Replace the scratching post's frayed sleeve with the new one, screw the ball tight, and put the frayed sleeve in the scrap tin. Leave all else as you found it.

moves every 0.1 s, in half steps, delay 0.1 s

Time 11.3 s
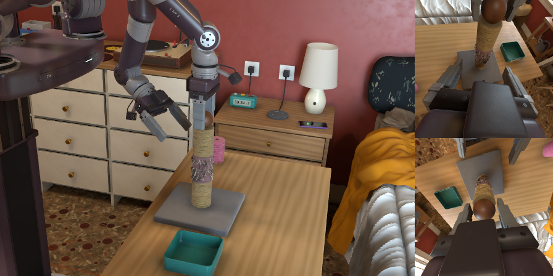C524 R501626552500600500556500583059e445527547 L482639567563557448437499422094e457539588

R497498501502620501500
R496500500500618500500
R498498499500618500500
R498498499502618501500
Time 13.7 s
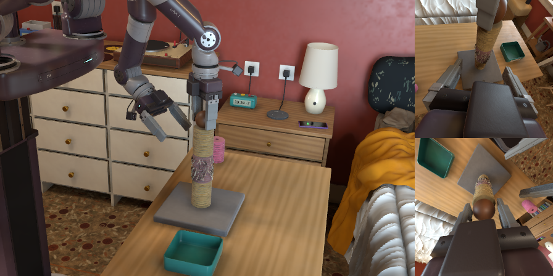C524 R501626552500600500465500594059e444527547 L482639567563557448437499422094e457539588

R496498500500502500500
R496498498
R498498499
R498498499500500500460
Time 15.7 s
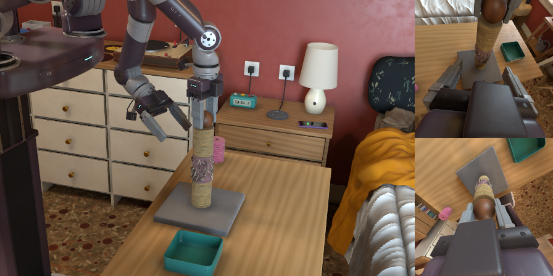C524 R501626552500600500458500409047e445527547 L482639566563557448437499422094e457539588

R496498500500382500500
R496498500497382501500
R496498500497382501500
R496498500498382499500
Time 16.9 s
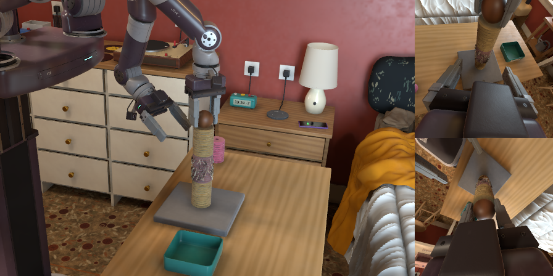C524 R501626552499600499576501565047e445527547 L482639567563557448437499422094e457539588

R498498499501382498500
R498498499501390498500
R498498499501432498500
hold
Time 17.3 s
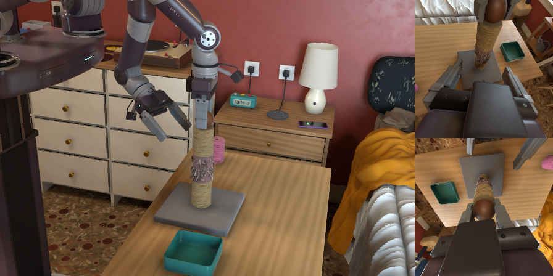C524 R501626552500600500513500599047e445527547 L482639567563557448437499422094e457539588

hold
R498498499500500500500
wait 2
R498498499500500500511
hold
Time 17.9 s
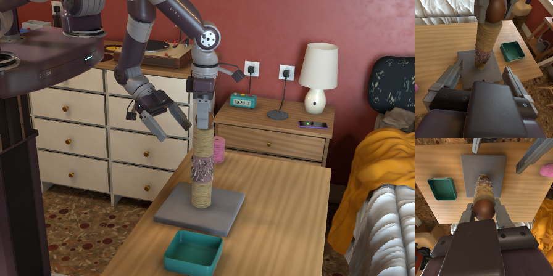C524 R501626552500600499512501599055e445527547 L482639567563557448437499422094e457539588

hold
hold
R497498501501508498500
R497498501501550498500
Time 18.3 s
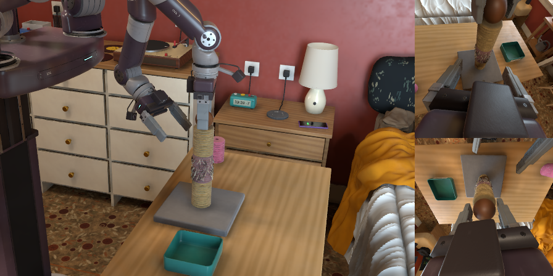C524 R501626552500600500514500599058e445527547 L483639567563557448437499422094e457539588

R497498501502594501500
R498498499502614501500
R498498499500618500500
R496498500500618500500
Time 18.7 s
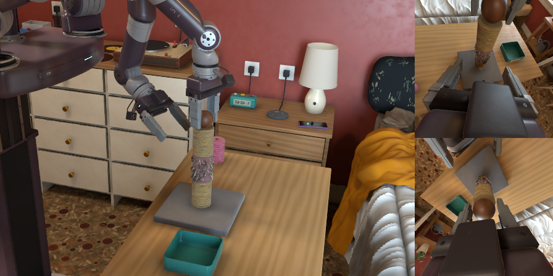C524 R501626552500600500580500559058e445527547 L482639567563557448437499422094e457539588

R496498500502618501500
R498498499502618501500
R498498499500618500500
R498498499500618500500
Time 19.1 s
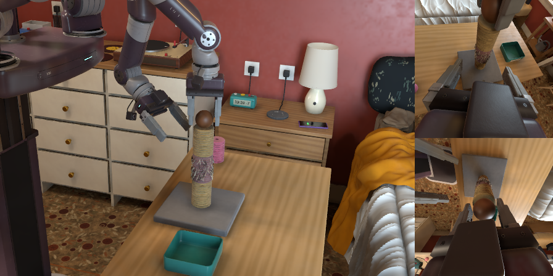C524 R501626552500600500597500474058e445527547 L482639567563557448437499422094e457539588

R497498501502618501500
R497498501502618501500
R496498498500618500500
R496498498500618500500
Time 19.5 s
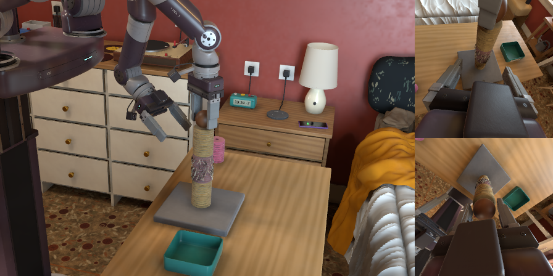C524 R501626552500600499540500408058e445527547 L482639567563557448437499422094e457539588

R497498501501618498500
R497498501503618499500
R498498499503618499500
R498498499502618501500
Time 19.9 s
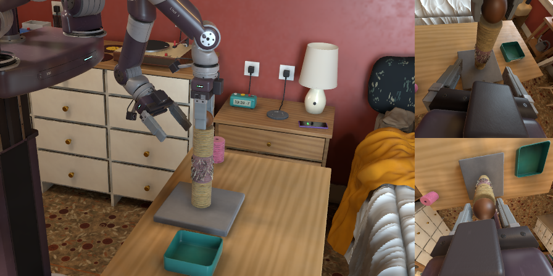C524 R501626552500600500452500412058e445527546 L482639567563557448437499422094e457539588

R497498501502618501500
R497498501500618500500
R498498499500618500500
R496498498501616498500
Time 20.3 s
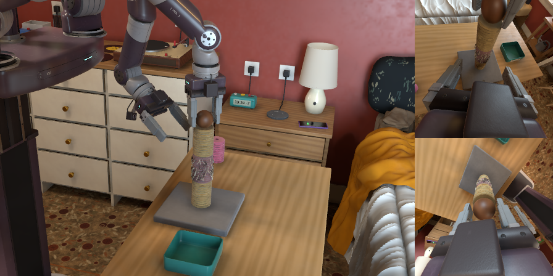C524 R501626552500600499402500482058e445528547 L482639567563557448437499422094e457539588

R496500498501618498500
R497498501503618499500
R497498501502618501500
R498498499500618500500
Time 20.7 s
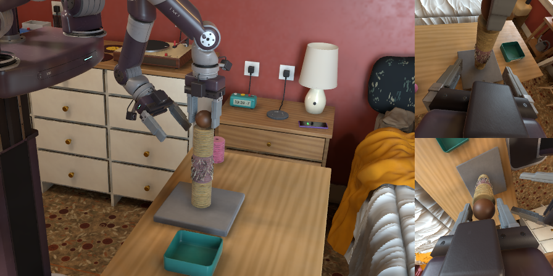C524 R501626552500600500425500566058e445528546 L482639567563557448437499422094e457539588

R498498499500610500500
R497498501501568498500
hold
R497498501500502500500
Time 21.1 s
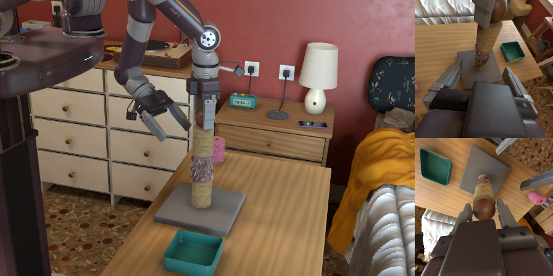C524 R501626552500600500469500595058e444527547 L482639567563557448437499422094e457539588

hold
R498498499
R498498499500500500460
R498498499500500500460
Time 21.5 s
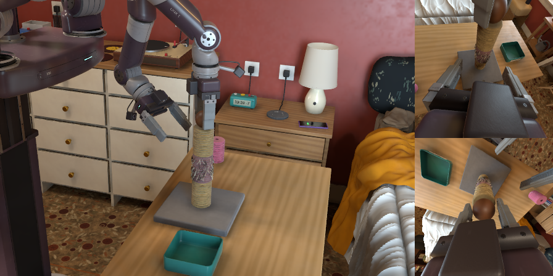C524 R501626552500600500469500595047e445528547 L482639567563557448437499422094e457539588

R496498500500500500460
R496498500500500500490
R496498500500492500490
R496498498500450500490
R496498498500406500500
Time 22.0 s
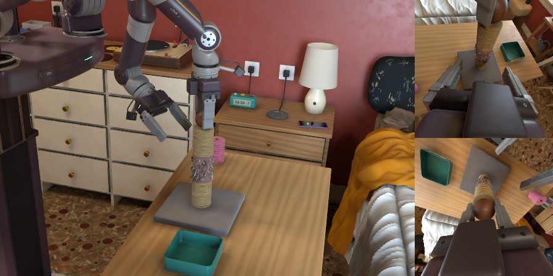C524 R501626552500600500462500592047e445527546 L483639567563557448437499422094e457539588

R498498499498386499500
R498498499498382499500
R498498499498382499500
R498498499498382499500
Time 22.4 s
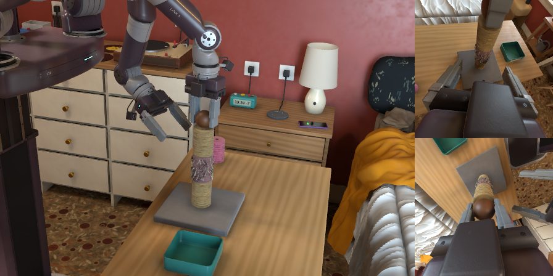C524 R501626552500600500405500531047e445528547 L482639567563557448437499422094e457539588

R498498499498382499500
R498498499499382497500
R498498499501382498500
R498498499500382500500
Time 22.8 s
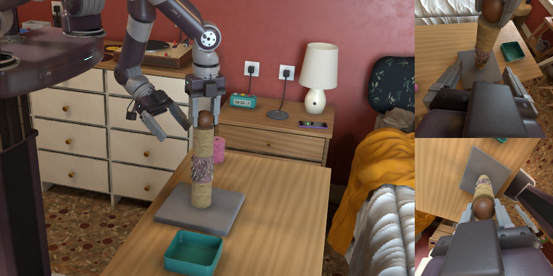C524 R501626552500600500416500445047e444528547 L482639567563557448437499422094e457539588

R498498499498382499500
R498498499498382499500
R498498499498382499500
R498498499498382499500
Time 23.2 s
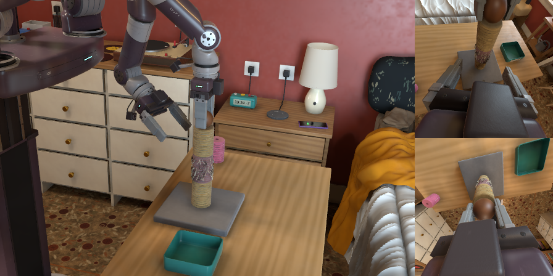C524 R501626552500600500491500400047e444528546 L482639567563557448437499422094e457539588

R498498499498382499500
R498498499498382499500
R498498499498382499500
R498498499496382498500
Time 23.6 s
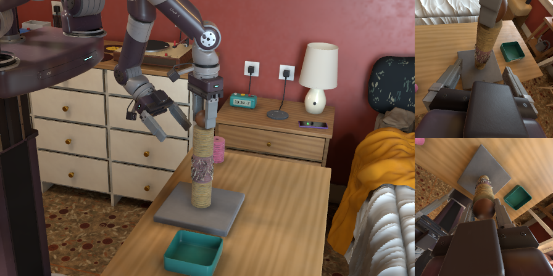C524 R501626552500600501572501431047e444528546 L482639567563557448437499422094e457539588

R498498499496382498500
R498498499499382497500
R498498499499382497500
R498498499499382497500
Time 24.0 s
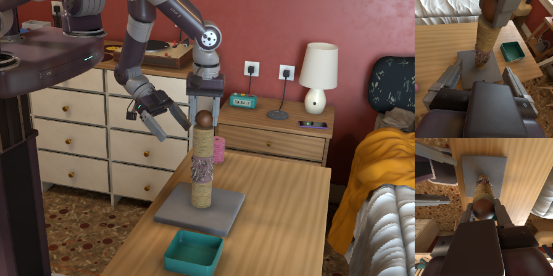C524 R501626552499600500599501513047e445528546 L483639567563557448437499422094e457539588

R498498499499382497500
R497498501499380497500
R497498501501382498500
R497498501500390500500
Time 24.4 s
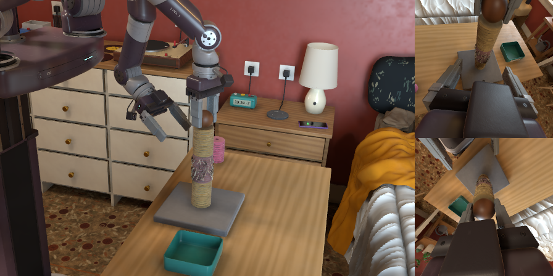C524 R501626552500600499550501586047e444528547 L482639566563557448437499422094e457539588

R498498499500432500500
R496498498500476500500
hold
hold
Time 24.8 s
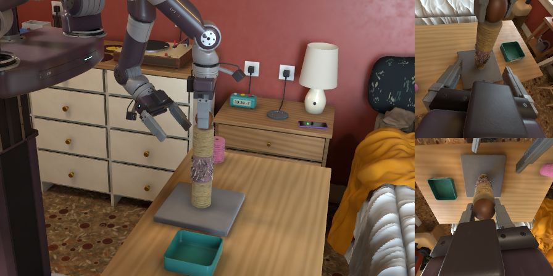C524 R501626552500600500511501599047e444528547 L482639567563557448437499422094e457539588

hold
hold
R497498501500500500511
hold
hold
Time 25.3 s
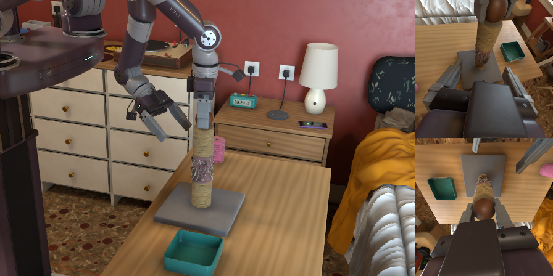C524 R501626552500600500511500599058e444528547 L482639567563557448437499422094e457539588

hold
R498498499500528500500
R496498498501576498500
R496498498501606498500
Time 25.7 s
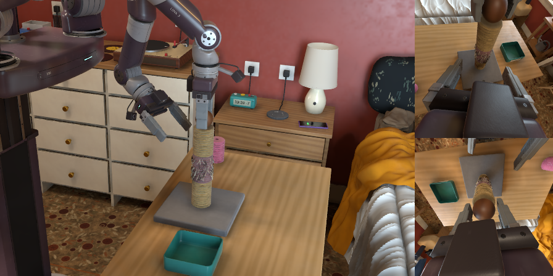C524 R501626552500600500537500593058e444527547 L483639567563557448437499422094e457539588

R498498499502616501500
R497498501502618501500
R497498501500618500500
R497498501500618500500
